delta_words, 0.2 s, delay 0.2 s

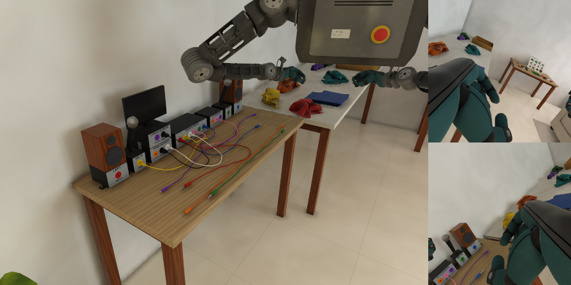R 614 358 1267, -84 44 31, 27 -15 95, 9, tips 18 30 106, 18 64 108, 7 43 75, -10 40 66. L 424 359 1319, 88 44 -15, -23 15 -96, 9, tips 17 -30 107, 18 -64 108, 6 -43 74, -10 -40 66. Base. Camera 726, 0 46 89, 100 1 0

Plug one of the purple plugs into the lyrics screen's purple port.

R away 1 tipaway 0 open 1t500500500i499500500m500500500r500500500 L up 1 away 1 tipaway 0 open 1t501501501i499500500m500500500r500500500 B447520449
